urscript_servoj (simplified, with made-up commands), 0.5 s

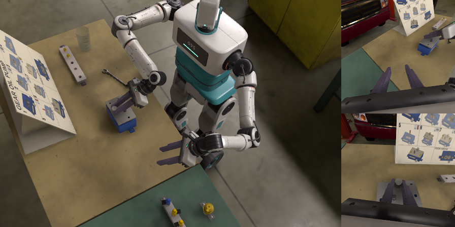R joints 102 4 -99 93 -124 99 110, 568 -29 1075, 68 -31 -66, -41 -91 0, 24. L joints 60 49 -18 85 -95 95 -28, 582 309 1154, 45 -54 -71, -77 -64 0, 50. Torso joints 402. Base. Camera 1066 788 2564, -39 -37 -85, -75 65 6
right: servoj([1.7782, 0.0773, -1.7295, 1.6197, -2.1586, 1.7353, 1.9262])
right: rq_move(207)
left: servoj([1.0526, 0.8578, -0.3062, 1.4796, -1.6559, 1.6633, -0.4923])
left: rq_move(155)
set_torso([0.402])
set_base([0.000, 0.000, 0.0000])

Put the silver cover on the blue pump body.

right: servoj([1.7580, 0.0745, -1.7460, 1.6227, -2.1761, 1.7263, 1.9429])
right: rq_move(255)
left: servoj([1.0521, 0.8583, -0.3058, 1.4804, -1.6555, 1.6632, -0.4920])
